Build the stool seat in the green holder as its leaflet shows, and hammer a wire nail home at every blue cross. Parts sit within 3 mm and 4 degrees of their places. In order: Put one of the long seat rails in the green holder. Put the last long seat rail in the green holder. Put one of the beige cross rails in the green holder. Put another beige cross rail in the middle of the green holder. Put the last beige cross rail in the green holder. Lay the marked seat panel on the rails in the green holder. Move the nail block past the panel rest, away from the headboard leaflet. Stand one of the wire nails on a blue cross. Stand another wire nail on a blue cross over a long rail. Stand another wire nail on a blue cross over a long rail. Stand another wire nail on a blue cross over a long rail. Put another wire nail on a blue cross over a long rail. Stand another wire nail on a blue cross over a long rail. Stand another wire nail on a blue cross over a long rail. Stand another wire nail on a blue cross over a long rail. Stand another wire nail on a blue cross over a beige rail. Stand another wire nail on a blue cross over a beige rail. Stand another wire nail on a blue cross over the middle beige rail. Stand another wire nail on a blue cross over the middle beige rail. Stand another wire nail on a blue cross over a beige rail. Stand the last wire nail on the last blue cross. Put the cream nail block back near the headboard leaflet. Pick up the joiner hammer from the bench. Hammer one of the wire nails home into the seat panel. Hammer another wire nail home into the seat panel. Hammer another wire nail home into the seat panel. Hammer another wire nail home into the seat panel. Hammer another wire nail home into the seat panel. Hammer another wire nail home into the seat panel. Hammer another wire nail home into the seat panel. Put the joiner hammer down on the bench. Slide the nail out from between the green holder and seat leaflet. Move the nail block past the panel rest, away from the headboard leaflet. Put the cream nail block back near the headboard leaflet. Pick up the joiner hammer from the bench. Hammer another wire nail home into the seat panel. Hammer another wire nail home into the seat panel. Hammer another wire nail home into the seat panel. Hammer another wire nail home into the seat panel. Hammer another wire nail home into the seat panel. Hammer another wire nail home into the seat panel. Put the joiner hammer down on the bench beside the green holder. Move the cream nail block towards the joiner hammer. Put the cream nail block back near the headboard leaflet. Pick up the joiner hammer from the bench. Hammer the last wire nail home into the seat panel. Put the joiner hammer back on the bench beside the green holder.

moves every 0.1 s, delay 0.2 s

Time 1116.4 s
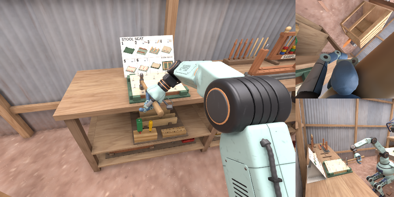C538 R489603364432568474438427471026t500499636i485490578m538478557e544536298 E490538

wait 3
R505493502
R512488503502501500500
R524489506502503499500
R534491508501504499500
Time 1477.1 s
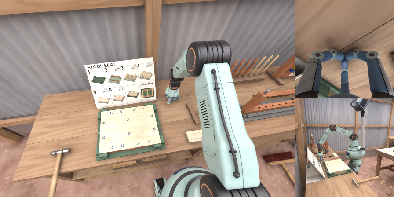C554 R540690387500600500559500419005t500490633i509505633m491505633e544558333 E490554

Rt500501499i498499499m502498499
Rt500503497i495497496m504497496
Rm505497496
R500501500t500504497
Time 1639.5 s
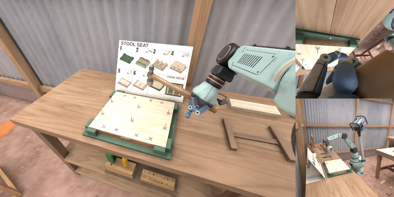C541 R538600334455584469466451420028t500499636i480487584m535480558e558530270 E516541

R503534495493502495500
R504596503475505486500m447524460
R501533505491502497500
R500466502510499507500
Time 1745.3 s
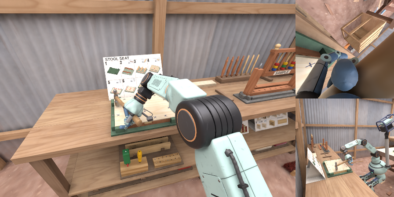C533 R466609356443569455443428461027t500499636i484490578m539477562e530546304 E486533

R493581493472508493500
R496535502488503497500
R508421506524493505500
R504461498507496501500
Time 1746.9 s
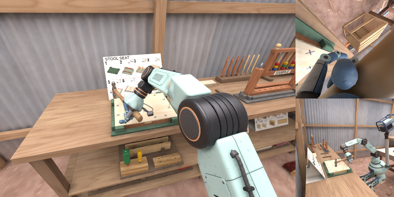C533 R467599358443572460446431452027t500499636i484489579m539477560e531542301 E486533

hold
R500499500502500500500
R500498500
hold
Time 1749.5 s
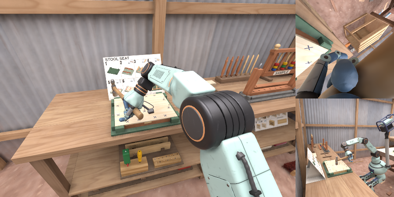C532 R468595358444574463446433448027t500500636i484489579m539477559e530543303 E486533

R500502497494501498500
R492582494471509493500
R498512502495501499500
R510420504523492504500
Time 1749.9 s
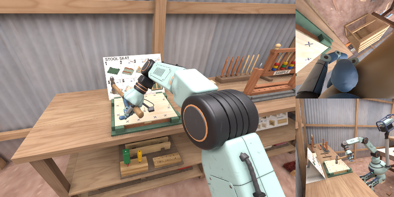C532 R467598357444573461445432451027t500500636i484489579m539477558e531541302 E486533

R501481498500498499500
R492581493471508493500
R496535501488502498500
R510422506523492505500
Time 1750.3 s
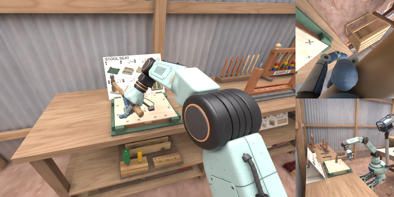C532 R467596358444574463445434449027t500500636i484489579m539477559e531540301 E486533

R504460498506496500500
R494572493475507493500
R494555499482505496500
R506433506520493505500
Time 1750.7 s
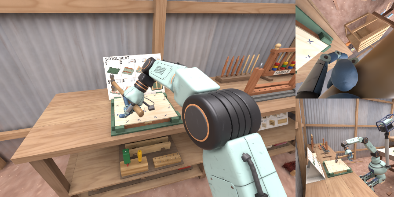C532 R468594358444575464446434447027t500500636i484489579m539477559e531539300 E486533

R506445498511494502500
R496551494481505495500
R493569498477506494500
R503459506512495503500
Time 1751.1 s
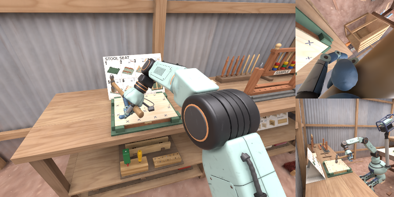C533 R468593358444575464447434446027t500499636i485489578m539477559e532538299 E486533

R508433500516493503500
R498527495488504497500
R492577496475508494500
R501487504504498501500
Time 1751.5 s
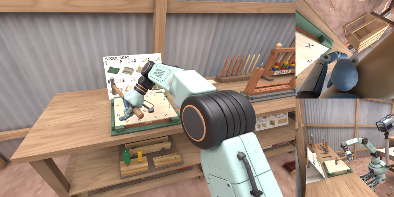C533 R468594357444574463447433447027t500499636i484489578m539477559e532539298 E486533

R510425502520492503500
R500503497494501498500
R492581494473508493500
R498511502496500499500
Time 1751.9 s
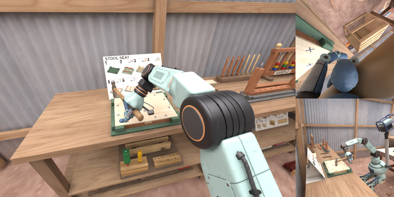C533 R468593357444574464447434446027t500499636i484489579m539477558e532538299 E486533

R510420503523492504500
R501481498500498499500
R492584493471508493500
R493557501481505496500
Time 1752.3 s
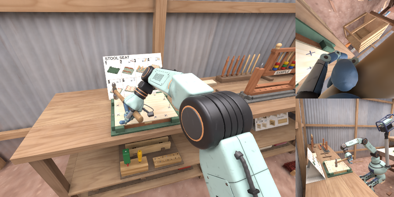C533 R468594357444575465447434446027t500499636i484489579m539477559e533538298 E486533

R504465505510497502500
R504454502507495501500
R502479502
R500501501498499499500
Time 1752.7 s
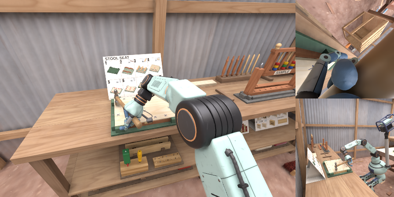C533 R467604357443572459444431455027t500499636i485489578m539477560e531543302 E486533

R499504500498500500500
hold
hold
R501498500
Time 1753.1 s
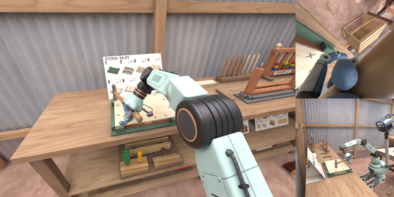C533 R467601357445572457444430455027t500500636i485489578m539477559e531544303 E486533

hold
hold
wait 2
R503466502514497502500
R505451502520495503500
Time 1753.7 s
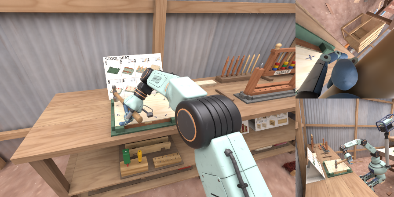C533 R467601357445571457444430456027t500500636i485489578m539477559e531544303 E486533

R499521495497502499500
R491600491472510493500
R496537500491503498500
R509423505525492505500i529522443
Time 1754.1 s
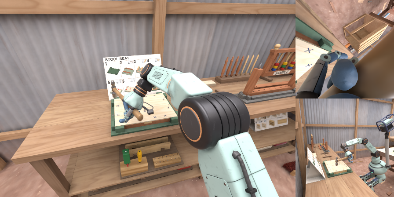C533 R467604356445572457443431456027t500499636i485489578m539477559e531541301 E486533

R504462499507496500500
R494571493475508494500
R494555499482505496500
R506436507520493505500
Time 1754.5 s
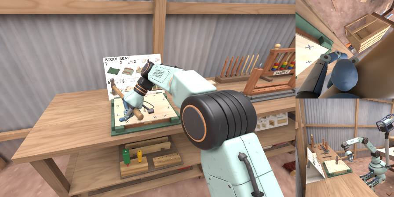C532 R467601357445574461444433452027t500500636i485489578m539477559e531539300 E486533

R506445500511494501500
R496553493480506494500
R492570497477507495500
R503460505512495503500
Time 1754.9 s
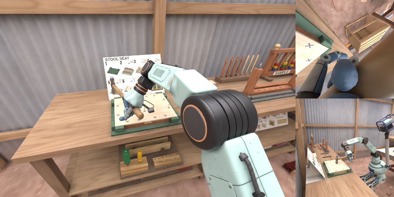C532 R467598357445574462445433449027t500499636i485490578m539477559e532538300 E486533

R508434500516493502500
R498528495488503497500
R493578495474508494500
R500486504504498501500
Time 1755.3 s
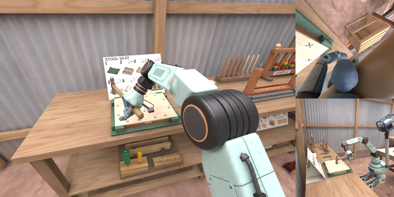C533 R467596358444575464446434448027t500500636i484490578m539477559e532538299 E486533

R509426503520492503500
R500502498494501498500
R492588493470509493500i529523442
R495541501486504497500
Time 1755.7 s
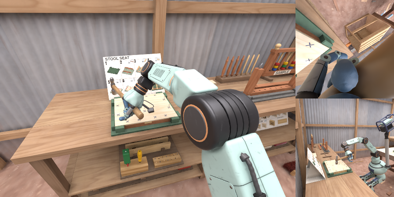C533 R468594357444575465447435445027t500499636i484490579m539477559e532538298 E486533

R506460504510496501500
R503459503505495501500
R500487502500498500500
R499503500497500499500
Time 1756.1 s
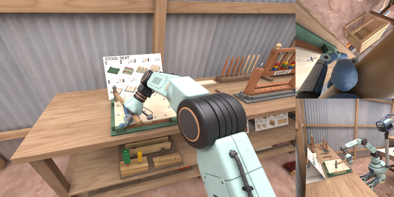C533 R467601358444573462445432451027t500499636i485490578m539477559e531542301 E486533

R500504499
R500502500500501500500
hold
hold
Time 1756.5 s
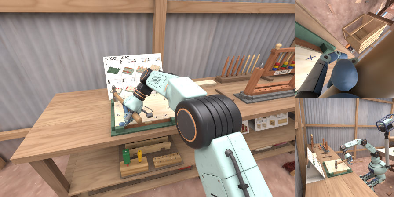C533 R467603357445572458444431454027t500499636i485490578m539477559e531544302 E486533

hold
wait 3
R511497503503501501500m443527459
R523496505503503501500
R535496509503505501500
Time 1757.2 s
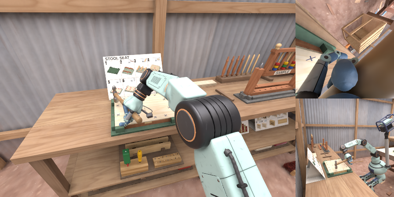C533 R467602357445572457443431456027t500499636i485490578m539477559e530544303 E486533

R543496511503506502500
R546496511502506502500
R543496510502506501500
R534498509503505500500
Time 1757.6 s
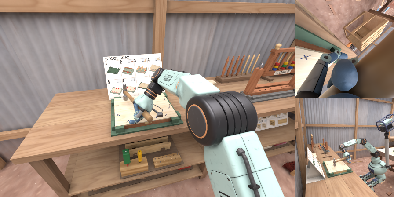C533 R481601361442571462442430459027t500499636i485490578m539477559e537541302 E486533

R523499506503503500500
R511500503
hold
hold
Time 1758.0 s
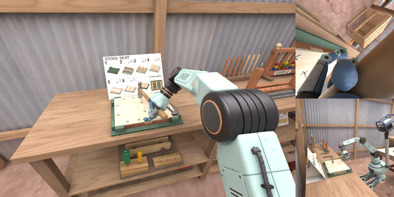C533 R495601365438571466439429464027t500499636i485490578m539477559e544539301 E486533

hold
hold
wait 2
R502450503521495503500
R504421504532492504500
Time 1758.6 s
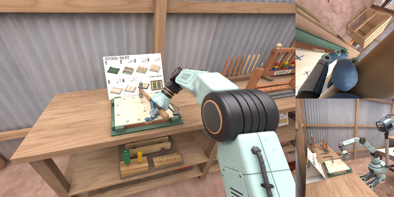C533 R496601365438571466439429464027t500499636i485490578m539477559e544539302 E486533

R500499498506499501500
R495593497474507498500
R497539503490503499500
R505420503527494503500
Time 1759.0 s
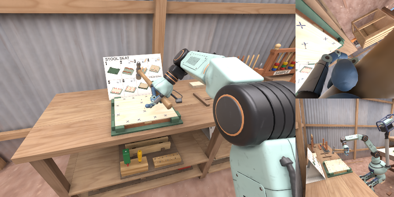C532 R496588367438575477444436447027t500500636i485490578m539478559e544533297 E486533

R503453496515497501500
R497574495478506497500m443528459
R496559504483504498500
R503437504521494502500
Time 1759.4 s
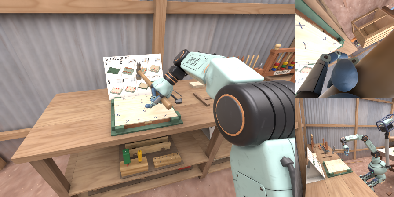C532 R497586367437575479444437446027t500500636i485490579m539478559e544532296 E486533

R504436497520495502500
R498555495484505498500
R495574502478506498500
R502461504513497502500
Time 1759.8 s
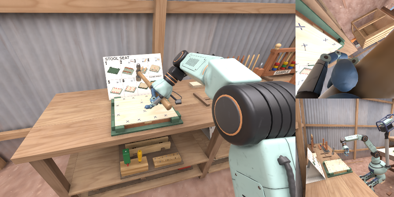C532 R497585367438575479444438445027t500499636i485489579m539478558e545532296 E486533

R506425498525494502500
R500528495493502498500
R495583500476507497500
R500490504505499501500
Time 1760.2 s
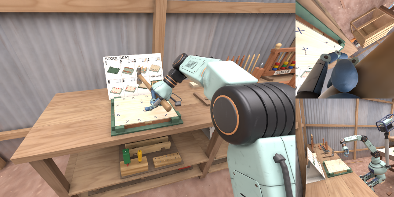C532 R497585367437575478444437445027t500499636i485489579m539478558e545532295 E486533

R505418500528493503500i529523442m444528459
R501499496501500500500
R496586498474507497500
R499517504496501500500
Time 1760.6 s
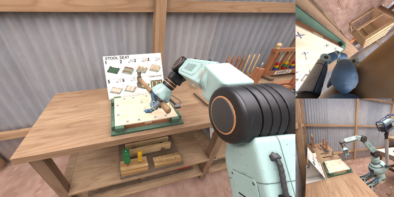C533 R496586366437575478444437446027t500499636i484489579m539478558e545532295 E486533

R505416503528493503500
R501477496508499500500
R495584496475507497500
R497538504489502499500
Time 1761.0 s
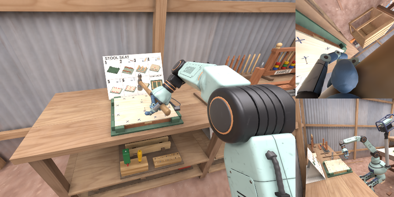C533 R497587366437574477444436447027t500499636i484489579m539478558e545532295 E486533

R505422505526493503500
R503456496513497501500
R497574494477506497500
R496557502482504498500
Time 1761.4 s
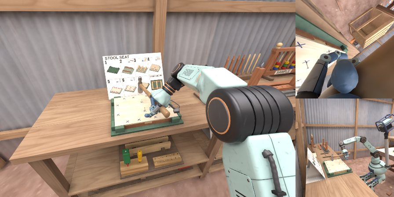C533 R496589366437574476444436448027t500499636i484489579m539478558e545533295 E486533

R503437505521494502500
R504439497518495501500
R498554494483505498500
R496572502478506498500
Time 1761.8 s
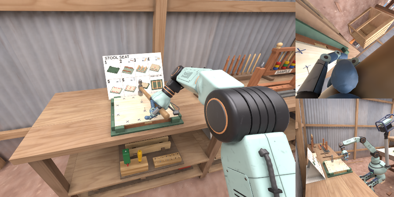C533 R496592366437574475443434450027t500499636i484489579m539478558e545533295 E486533

R502460505513496502500
R505426498523494502500
R499528494492503498500
R496582499476507497500
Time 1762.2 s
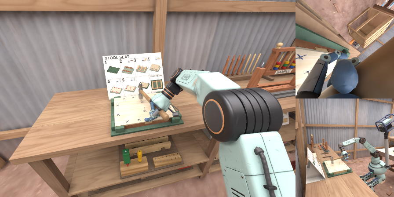C533 R496595365437572472443432454027t500499636i484489579m539478558e545535297 E486533

R500490505505498501500
R506419501527493502500i529523442
R500501496500501499500
R496585497474507497500
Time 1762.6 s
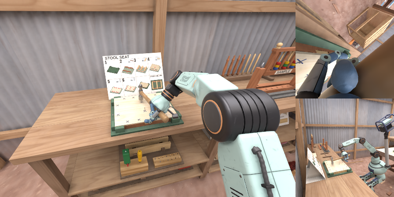C533 R496599365437572470442431456027t500499636i484489579m539478558e545536297 E486533

R499515504496501500500m444528459
R505416504528493503500
R501479496505498500500
R496584495473507496500
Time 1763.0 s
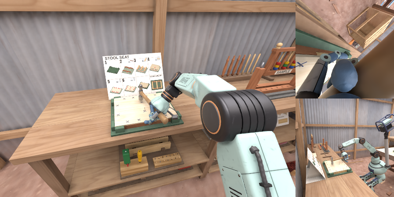C533 R496601365437572470441431458027t500499636i484489579m538478558e544537298 E486533

R498539503488503499500i529524442
R505421505526493504500
R502457497511496501500m444527460
R496574494476506496500
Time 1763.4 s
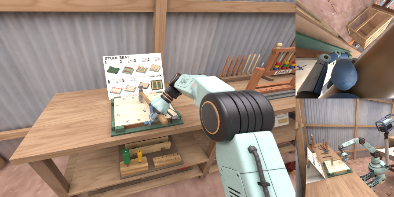C533 R496604365437571469440430460027t500499636i484489579m538478558e544538299 E486533

R495581502
R501492505503499501500
R503464499507497501500m443527458
R500487502501499500500
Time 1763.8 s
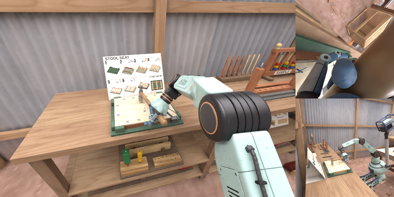C533 R495608365437570467440429463027t500499636i484489578m539477560e544540302 E486533

R499510501496501499500
R499509499497501500500
R501503499
hold
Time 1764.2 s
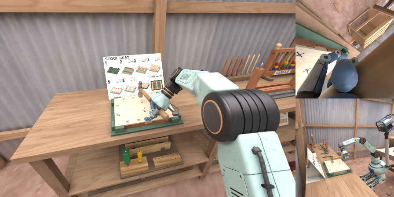C533 R496602366438571467441430461027t500499636i484489579m539478559e544539302 E486533

R500499501502500500500i529524442
hold
hold
hold
